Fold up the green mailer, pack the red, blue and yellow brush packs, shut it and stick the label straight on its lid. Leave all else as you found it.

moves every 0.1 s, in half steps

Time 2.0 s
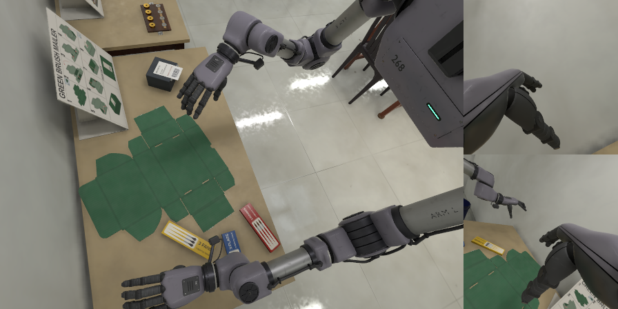C565 R501641351480594473445466424096t515488623i526605624m505606625r484606622l460602603e591636412 L473665236419557491556582516096t515512623i526395624m505394625r484394622l460398603e600633263

L524456508496520512500
L526458513496522510500
L530462513494522508500
L532466515494522506500
L534470517496522502500
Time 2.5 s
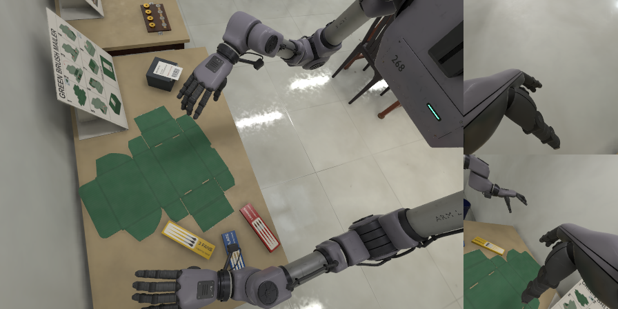C565 R501641351480594473444466424096t515488623i526605624m505606625r484606622l460602603e591636412 L481655240414551505552586501096t515512623i526395624m505394625r484394622l460398603e609636261

L534474517496522498500
L538476517494524496500
L540480517494522494500
L540482519496520492500
L542484517496518490500
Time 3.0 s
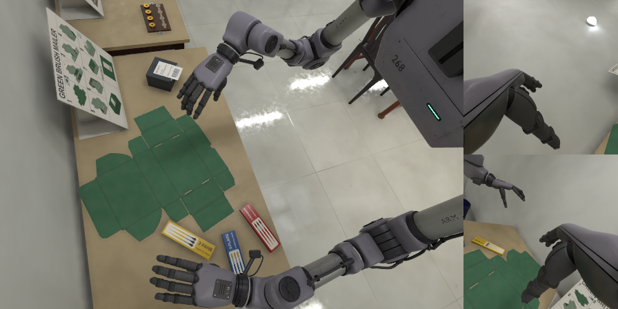C565 R501641351480594473444466424096t515488623i526605624m505606625r484606622l460602603e591636412 L491650246420557519555582487096t515512623i526395624m505394625r484394622l460398603e618638260

L544486515494518488500
L546488515494516486500
L546490513494514484500
L548492511494512482500
L548494509494510482500
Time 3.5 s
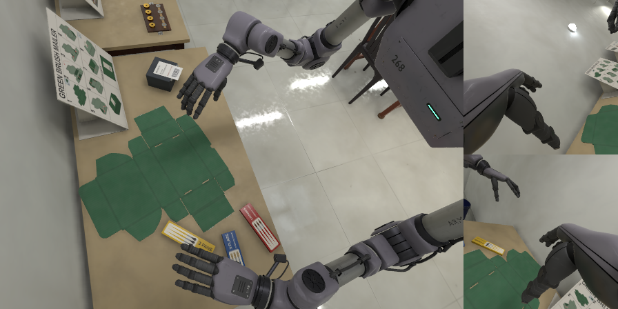C565 R501641351480594473444466424096t515488623i526605624m505606625r484606622l460602603e591636412 L504647249431568524564573475096t515512623i526395624m505394625r484394622l460398603e626638258

L548492507494508480500
L550492505494506478500
L550492503494504478500
L552492501494502478500
L552490497494498478500
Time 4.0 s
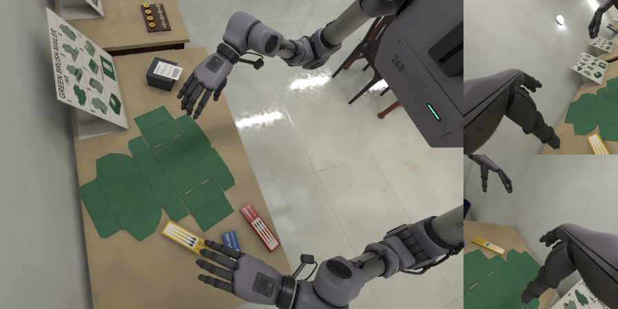C565 R501641351480594473444466424096t515488623i526605624m505606625r484606622l460602603e591636412 L518646250447582522575558468096t515512623i526395624m505394625r484394622l460398603e635638256

L552490497492496478500
L554490495492494478500
L554486493494492478500
L554484491494488478500
L554482489494486478500
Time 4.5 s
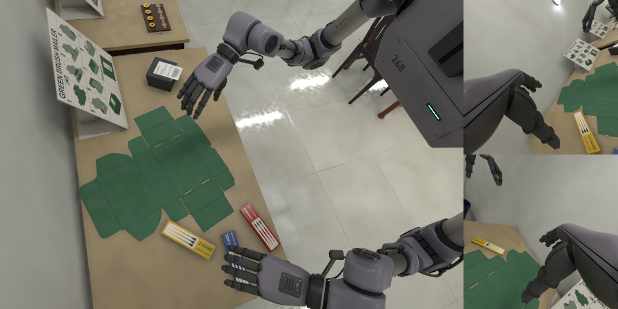C565 R501641351480594473444466424096t515488623i526605624m505606625r484606622l460602603e591636412 L533643247462592512587540472096t515512623i526395624m505394625r484394622l460398603e643637254

L540486493494488484500
L520492496
L502498500500500498500
hold
hold
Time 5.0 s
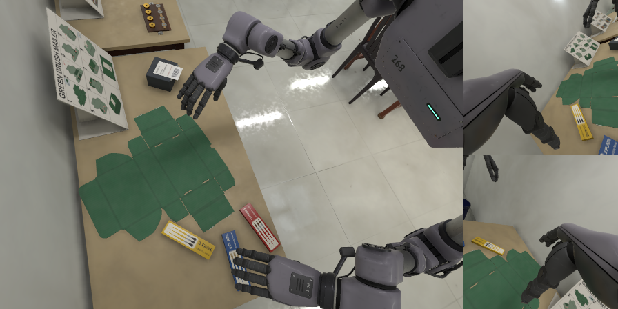C565 R501641351480594473444466424096t515488623i526605624m505606625r484606622l460602603e591636412 L537641246467594509590534474096t515512623i526395624m505394625r484394622l460398603e646636254

B501496501
B503487502
B506474504
B510461507
B513450509
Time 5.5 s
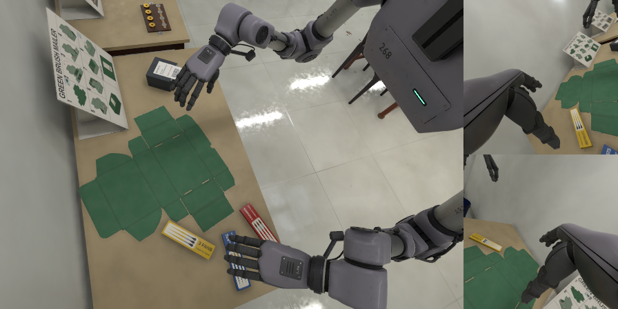C565 R494641359480594473446466423096t515488623i526605624m505606625r484606622l460602603e585636419 L532641255467594509591534476096t515512623i526395624m505394625r484394622l460398603e642636262

B515443510
B516438511
B516437511
B515440510
B514444509
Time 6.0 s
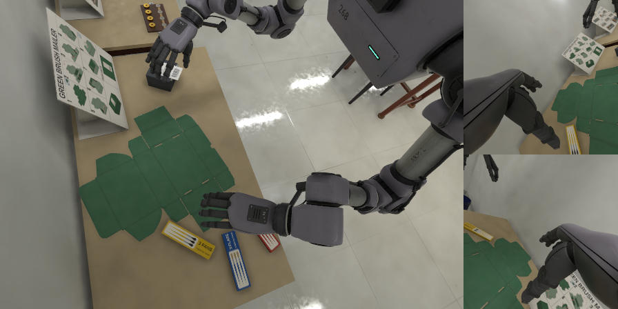C565 R475641382481594472449466421096t515488623i526605624m505606625r484606622l460602603e564636445 L516641280467594508592534479096t515512623i526395624m505394625r484394622l460398603e626636290

B511454508
B509464507
B506476505
B503489502
hold
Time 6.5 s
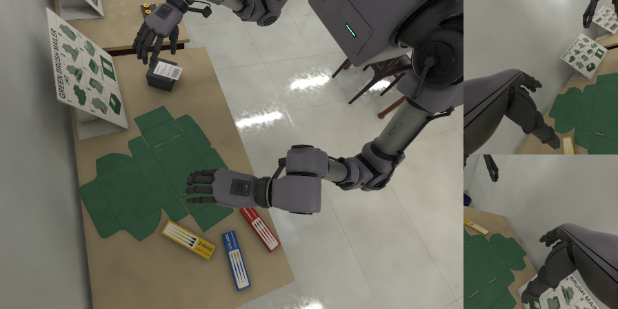C565 R466641391482594471450466420096t515488623i526605624m505606625r484606622l460602603e552636458 L509641290466594507592534481096t515512623i526395624m505394625r484394622l460398603e617636305

hold
hold
hold
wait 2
R500502500 L500502500
R500508500e500508500 L500508500e500508500
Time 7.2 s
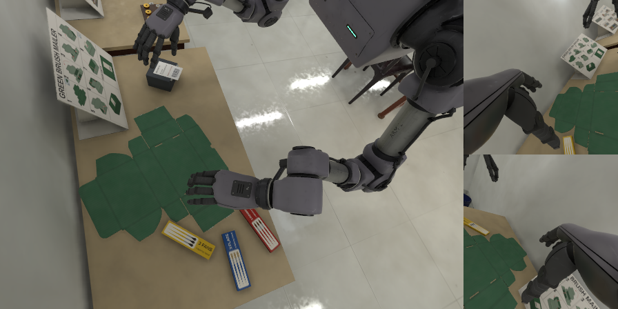C565 R466641391482594471450466420096t515488623i526605624m505606625r484606622l460602603e552636458 L510641289466594507592534481096t515512623i526395624m505394625r484394622l460398603e618636304

R500518500e500520500 L500518500e500520500
R500530500e498532500 L500530500e500532500
R500538500e500540500 L500538500e500540500
R500548500e502544500 L500548500e500544502
R500556500e506546498 L500556500e502546506
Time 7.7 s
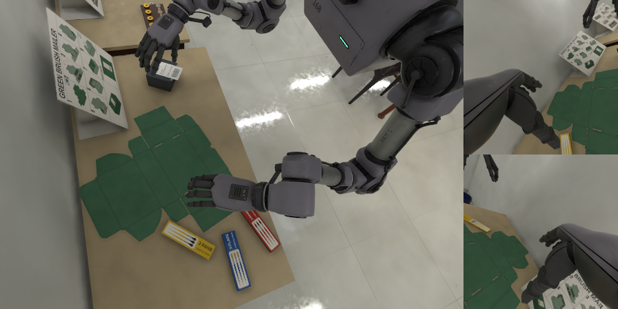C565 R466650391482594471450466420096t515488623i526605624m505606625r484606622l460602603e552644458 L510650289466594507592534481096t515512623i526395624m505394625r484394622l460398603e618644305

R500554500e506544498 L500552500e502544504
R500546500e502544500 L500546500e500544502
R500540500e500542500 L500542500e500542500
R500538500e498542500 L500540500e500542500
R500542500e500542500 L500540500e500542500
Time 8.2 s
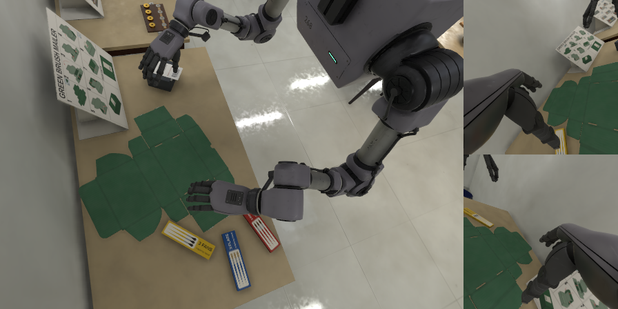C565 R466662391482594471450466420096t515488623i526605624m505606625r484606622l460602603e553656458 L510662290466594507592534481096t515512623i526395624m505394625r484394622l460398603e618655305

R500542500e498542500 L500540500e500542500
R500542500e500542500 L500542500e500542500
R500540500e500542500 L500540500e500542500
R500542500e500542500 L500542500e500542500
R500540500e498542500 L500540500e500542500
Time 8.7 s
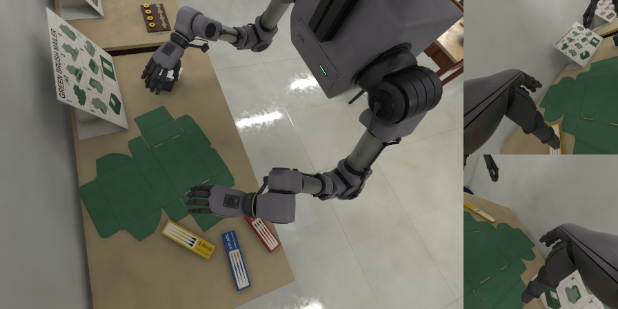C565 R466674391482594471450466420096t515488623i526605624m505606625r484606622l460602603e553667458 L510673290466594507592534481096t515512623i526395624m505394625r484394622l460398603e618666305

R500542500e500544500 L500544500e500544500
R500542500e500544500 L500542500e500542500
R500542500e500544500 L500542500e500544500
R500542500e500544500 L500542500e500544500
R500542500e500544500 L500544500e500544500
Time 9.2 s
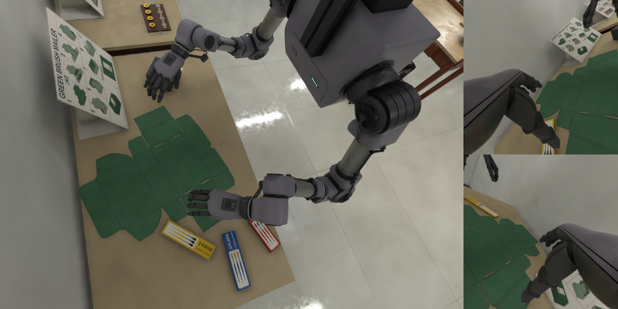C565 R466685391482594471450466420096t515488623i526605624m505606625r484606622l460602603e553678458 L510685290466594507592534481096t515512623i526395624m505394625r484394622l460398603e618678305

R500544500e500544500 L500544500e500542500
R500544500e500542500 L500542500e500542500
R500542500e500542500 L500542500e500542500
R500534500e496542502 L500536500e498542496
R500526500e492538502 L500526500e498538494
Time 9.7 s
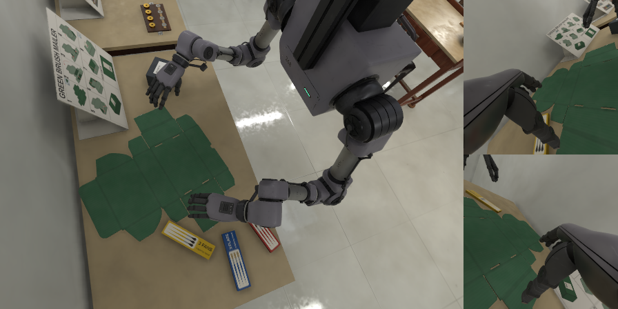C565 R466696391482594471450466420096t515488623i526605624m505606625r484606622l460602603e553689458 L510696290467594507592534481096t515512623i526395624m505394625r484394622l460398603e618689305

R500514500e494524502 L500514500e498524494
hold
hold
hold
hold
R500502500
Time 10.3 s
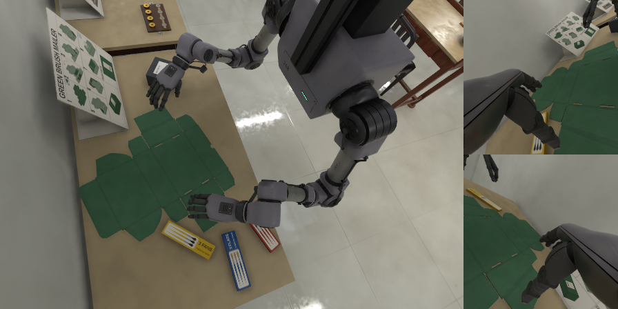C565 R466697391482594471450466420096t515488623i526605624m505606625r484606622l460602603e552692458 L510697290466594507592534481096t515512623i526395624m505394625r484394622l460398603e618692304

R488508488t500502501i500498501m500497500r500497500l500498501 L486508496500500502500t500498501i500502501m500503500r500503500l500502501
R459522461496498502500t500506501i499494501m500494500r501494500l501496502 L454526491500496506500t500494501i499506501m500506500r501506500l501504502
R433534433492494504500t500509501i499491501m500491500r501491500l501494503 L422542484502494508500t500491501i499509501m500509500r501509500l501506503
R423536425492494504500t500510501i499490500m500490500r501490500l501494503 L408548480502494510500t500490501i499510500m500510500r501510500l501506503
R422538423492494504500t500510500i499491500m500489500r501490500l501494503 L408550480500494512500t500490500i499509500m500511500r501510500l501506503
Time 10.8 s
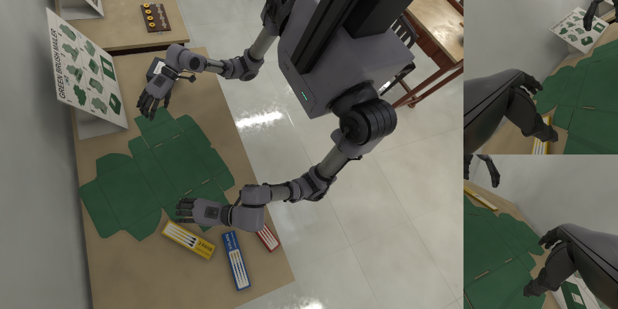C565 R455703380481593467453462420084t515497624i525595626m505597625r485596622l462596606e545696441 L496705287462592507591539484083t515503624i525405626m505403625r485404622l462404606e604695311

R426540423492496504500t500510500i499491500m500489500r501490500l502493503 L414550482500492512500t500490500i499509500m500511500r501510500l502507503
R426542423492496506500t500511500i499490500m500489500r501490500l502492502 L416550484500492510500t500489500i499510500m500511500r501510500l502508502
R425540425492494506500t500511500i499489500m500490500r501490500l502491501 L420546484500494510500t500489500i499511500m500510500r501511500l502509501
R427538427494494504500t500511500i499489500m500490500r501489500l502491500 L424540483500494510500t500489500i499511500m500510500r501511500l502509500
R429536429494496504500t500510500i499490500m500489500r501489500l502491500 L432538485500494508500t500490500i499510500m500511500r501511500l502509500
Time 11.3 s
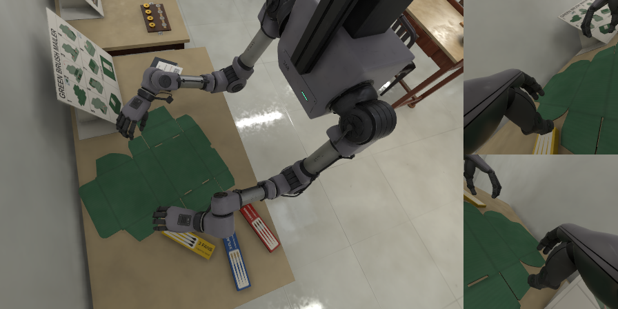C565 R435714360480589460459455421050t515514625i523579626m505580625r486580622l465582609e529692421 L474717282453588506587547489050t515486625i523421626m505421625r486421622l465418609e586695315

R435534435494496504500t500509500i500495500m500490500r501493500l502490500 L446530487500494506500t500491500i500505500m500510500r500505500l502510500
R435534437494496504500t500504500i499494500m500495500r500495500l501495500 L472518493500496504500t500498500i499506500m500505500r500505500l501505500
R445528449494498504500t500503500m500497500r500496500l501495500 Lt500497500m500503500r500504500l501505500
R471516471i500498500l501497500 Li500502500m500501500
R494506494t500510498i500495499m500496499 Lt500489498i500505499m500504499l501503500
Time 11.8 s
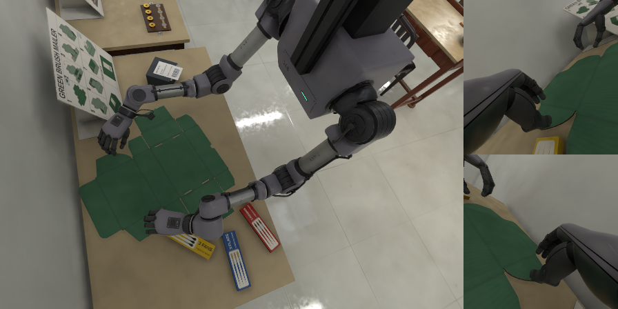C565 R421721345479587455462450422033t515522625i523570626m505570625r487570622l467572609e514683411 L466721281450587505586550492033t515478625i523430626m505430625r487430622l467428609e580693315

Rt500502500i500499500m500499500 Lt500498500i500501500m500501500
hold
hold
Ri500501500m500501500 Li500499500m500499500
hold
hold
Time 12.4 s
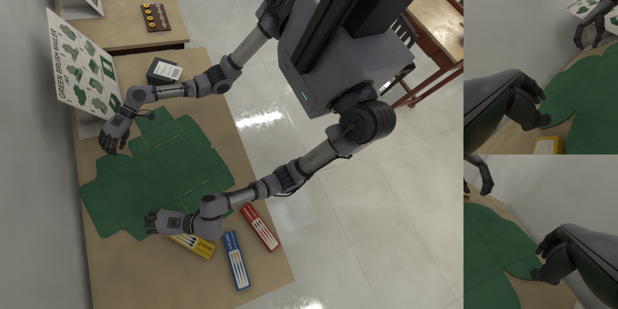C565 R421721345479587455462450422030t515524625i522569626m505569625r487569622l467571609e514683411 L466721281450587505586550492030t515476625i522431626m505431625r487430622l467430609e581694315

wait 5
R500506500 L500506500
R500522500 L500524500
R502536500500500502500 L502538500
R502540500 L502544500
R502528500 L504536500
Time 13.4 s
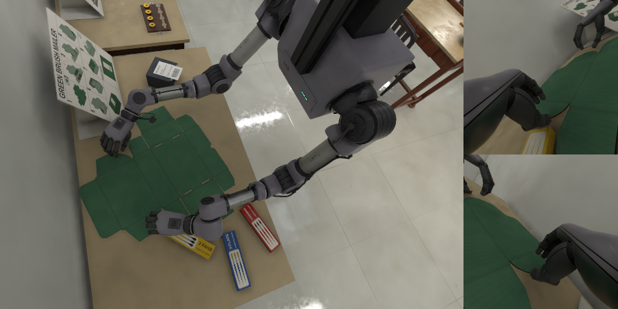C565 R421727345478587455463450422030t515524625i522569626m505569625r487569622l467571609e514682412 L467728281450587505586550492030t515476625i522431626m505431625r487430622l467430609e581694315

L502512500
R502504502 L502504502
Rt499499500 L502502502t499504500
Lt499505500
hold
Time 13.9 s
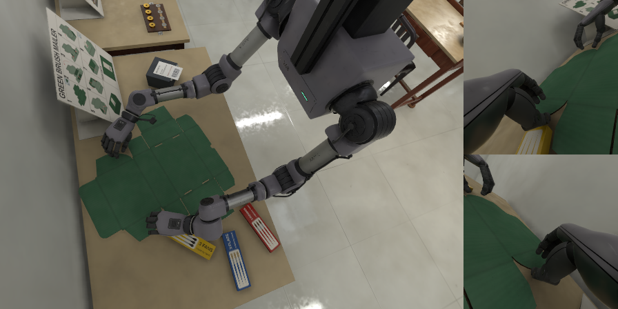C565 R421729346478587455463450422028t515527624i522569626m505569625r487569622l467571609e514682412 L466728281450587505586550492028t515474624i522431626m505431625r487430622l467430609e581694315

Rt500496500
Lt499504501
hold
Rt500496501
R506502496t500495501 L502504506
R516504490 L498506518
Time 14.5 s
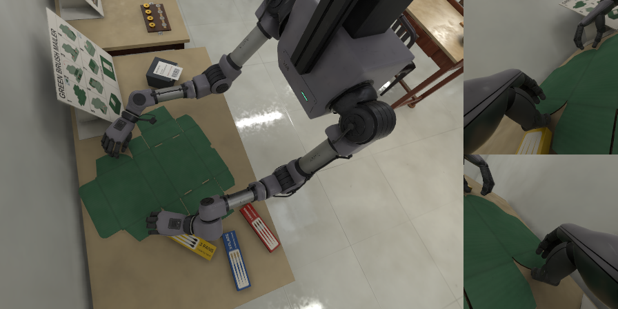C565 R421729345478587455463450422029t515525624i522569626m505569625r487569622l467571609e514682412 L467728281450587505586550492029t515475624i522431626m505431625r487430622l467430609e581694315

R528508483 L497508532500502502500t500504500
R534508483498500498500 L497510538
R538508489 L503508538
R542508507t501495501 L513506532t502506501
R546508523t502494501 L521506526
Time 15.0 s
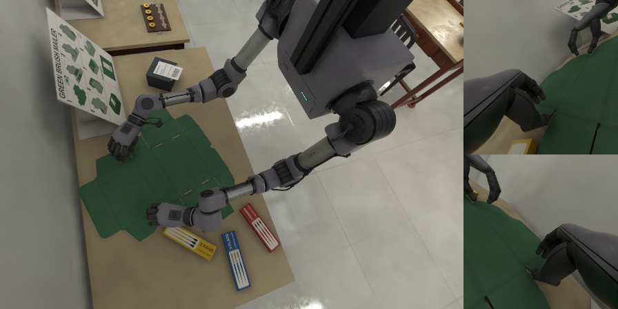C565 R429729343478586454462449422028t514526624i522569626m505569625r487569622l467571609e522686411 L466729288449586505586551491028t514474624i522431626m505431625r487430622l467430609e581694322

R543508531 L522508522t502507502
R535508531 L514508520
R527508527t501492502 L506508516t502508502
R521506526t500491502 L500508514t502509502
R512508522t500490502 L492508514t502510501
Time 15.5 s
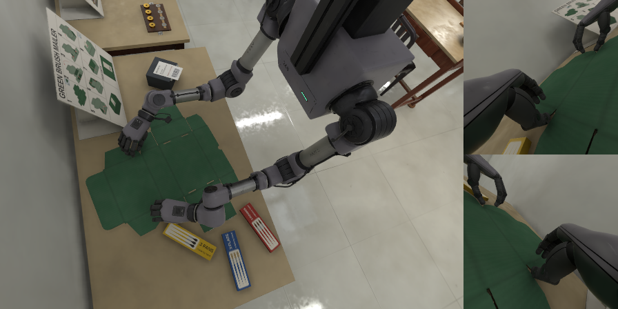C565 R436729349478586454462449423027t516528624i522569626m505569625r487569622l467571609e530691416 L468729291449586504586551491028t514473624i522431626m505431625r487430622l467430609e584695325

R506508522t500489502 L484508514t502510501
R498508520t500488502 L474510513
R494508518t499487502 L476510508
Rt497486501 L484510506
Rt496485501
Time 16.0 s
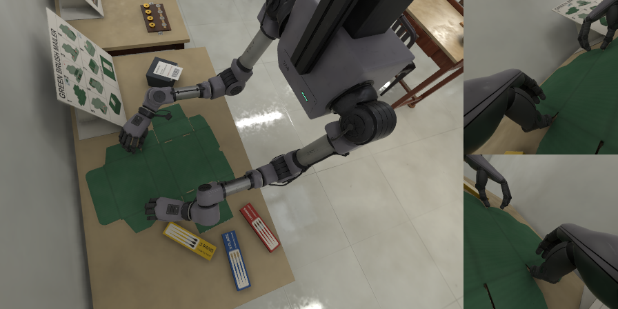C565 R436729352478586454462449423026t519528624i522569626m505569625r487569622l467571609e529691419 L464728292450586505586550491032t516477624i522431626m505431625r487430622l467430609e579694325

Rt495484501 L500512506
R500508506t494484501 Lt500505501
R498502508t494484501 L500506504
R494490512t494484501 L500492498t499505501
R492472512t495485501 L500472494t499505501
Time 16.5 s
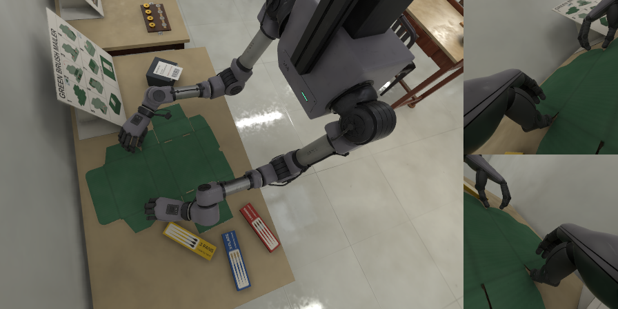C565 R435728353479586454462449422034t514520625i522569626m505569625r487569622l467571609e529691419 L464728292450587505586550491033t516479625i522431626m505431625r487430622l467430609e578694325

R496448506 L500444494t499501501
R498428500t501504500 L500426496t499496500
R498420500t503511500 L498420498t500495499
R498432500t503512499 L498434500t500496499
R500462500 L500464500
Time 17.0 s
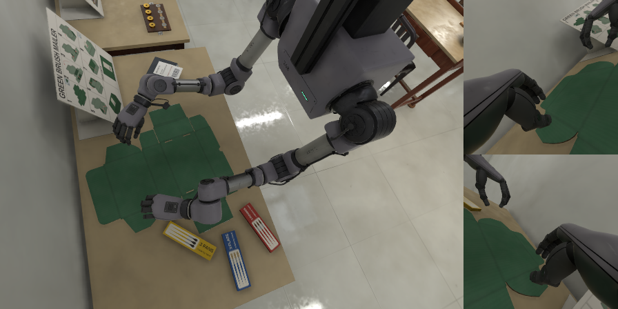C565 R434711354478586454462450422034t514521625i522569626m505569625r487569622l467571609e528691419 L463711291450586505586551491031t515477625i522431626m505431625r487430622l467430609e577693326

hold
hold
hold
L498500500
B500501500
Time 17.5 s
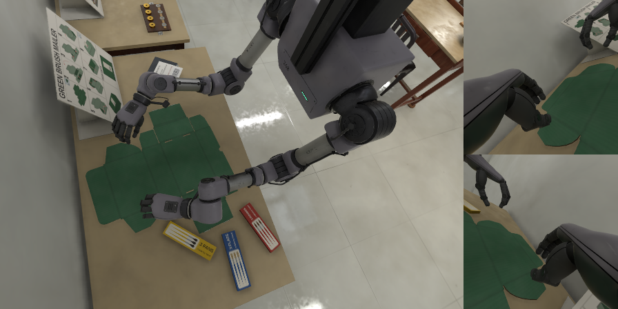C565 R434710354478586454462450422031t515524624i522569626m505569625r487569622l467571609e528691418 L464710291450586505586551491031t515476625i522431626m505431625r487430622l467430609e576693326

B500506496
B501516489
L502500498 B502529479
B502542470
B503553462
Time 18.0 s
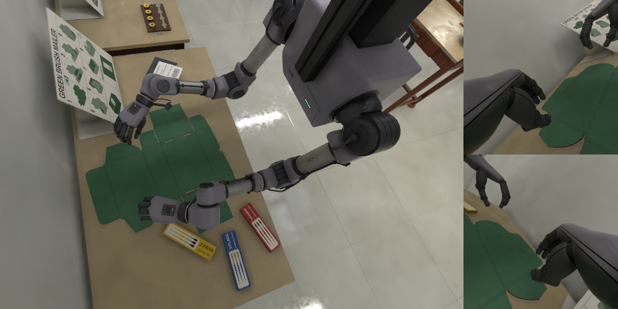C565 R436710352476586456458449424031t515524624i522569626m505569625r487569622l467571609e534691411 L462710289450586508585551486031t515476625i522431626m505431625r487430622l467430609e577693316

B504560458
B505564455
B505566453
B505563455
B505557459
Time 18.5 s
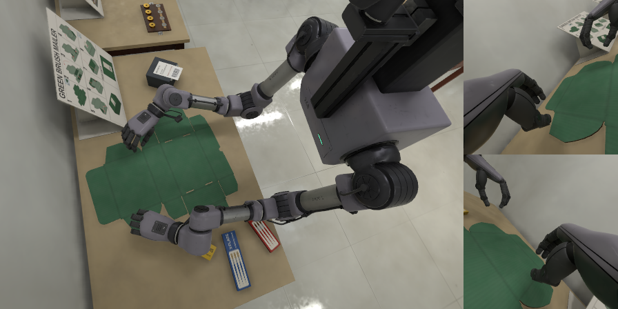C565 R443710345469586460447449432031t515524624i522569626m505569625r487569622l467571609e549691388 L458710278452586515582550473031t515476625i522431626m505431625r487430622l467430609e576693288

B504551463
B503541471
B502528480
B501515489
hold
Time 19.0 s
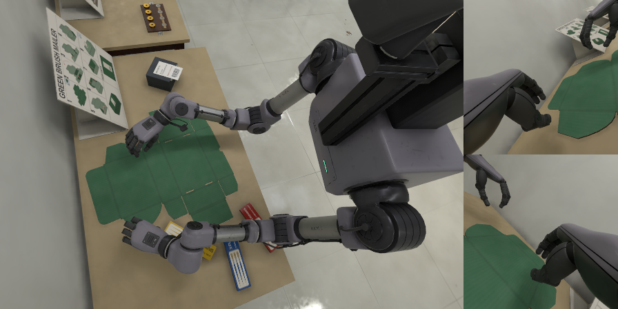C565 R446710340465586463440449438031t515524624i522569626m505569625r487569622l467571609e555691374 L455709272454586520579551465031t515476625i522431626m505431625r487430622l467430609e572693271

hold
hold
hold
hold
hold
